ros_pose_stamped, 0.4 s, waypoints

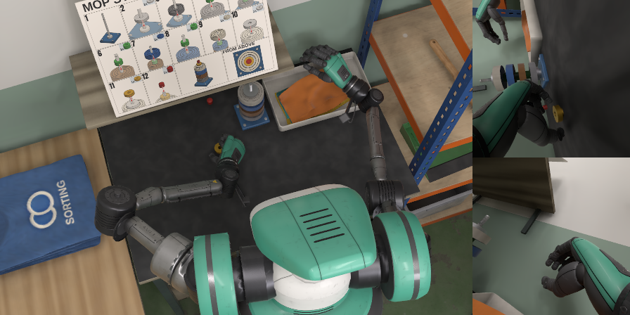R 710 -119 134, 62 71 -34, 27 21 94, 20, tips 15 29 124, 21 64 125, 4 65 125, -12 64 122, -28 67 109. L 519 163 21, 59 49 -65, -64 77 0, 35, tips 15 -13 124, 15 -81 125, 6 -43 74, -10 -40 66, -21 -39 59. Base. Camera -278 143 1709, 41 -1 -91, -12 -99 -4
right_pose: {position: {x: 0.7101, y: -0.1190, z: 0.1341}, orientation: {x: 0.311, y: 0.757, z: 0.546, w: 0.183}}
right_gripper: {position: 0.0202}
right_thumb: {thumb_x: 0.0149, thumb_y: 0.0292, thumb_z: 0.1244}
right_index: {index_x: 0.0212, index_y: 0.0641, index_z: 0.1253}
right_middle: {middle_x: 0.0041, middle_y: 0.0646, middle_z: 0.1251}
right_ring: {ring_x: -0.0122, ring_y: 0.0643, ring_z: 0.1216}
right_little: {little_x: -0.0277, little_y: 0.0672, little_z: 0.1092}
left_pose: {position: {x: 0.5189, y: 0.1632, z: 0.0213}, orientation: {x: -0.307, y: 0.854, z: 0.143, w: 0.396}}
left_gripper: {position: 0.0345}
left_thumb: {thumb_x: 0.0146, thumb_y: -0.0126, thumb_z: 0.1242}
left_index: {index_x: 0.0146, index_y: -0.0808, index_z: 0.1250}
left_middle: {middle_x: 0.0063, middle_y: -0.0435, middle_z: 0.0742}
left_ring: {ring_x: -0.0096, ring_y: -0.0401, ring_z: 0.0660}
left_little: {little_x: -0.0214, little_y: -0.0394, little_z: 0.0591}
base: {forward: 0.0000, left: 0.0000, turn_left: 0.000}

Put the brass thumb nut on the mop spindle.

right_pose: {position: {x: 0.7103, y: -0.1189, z: 0.1340}, orientation: {x: 0.311, y: 0.756, z: 0.546, w: 0.183}}
right_thumb: {thumb_x: 0.0149, thumb_y: 0.0291, thumb_z: 0.1248}
right_index: {index_x: 0.0213, index_y: 0.0643, index_z: 0.1253}
right_middle: {middle_x: 0.0041, middle_y: 0.0647, middle_z: 0.1251}
right_ring: {ring_x: -0.0122, ring_y: 0.0645, ring_z: 0.1217}
right_little: {little_x: -0.0277, little_y: 0.0671, little_z: 0.1092}
left_pose: {position: {x: 0.5193, y: 0.1640, z: 0.0140}, orientation: {x: -0.307, y: 0.854, z: 0.143, w: 0.395}}
left_gripper: {position: 0.0344}
left_thumb: {thumb_x: 0.0146, thumb_y: -0.0128, thumb_z: 0.1242}
left_middle: {middle_x: 0.0063, middle_y: -0.0436, middle_z: 0.0738}
left_ring: {ring_x: -0.0097, ring_y: -0.0402, ring_z: 0.0655}
left_little: {little_x: -0.0214, little_y: -0.0397, little_z: 0.0592}
base: {forward: -0.0001, left: -0.0003, turn_left: 0.000}
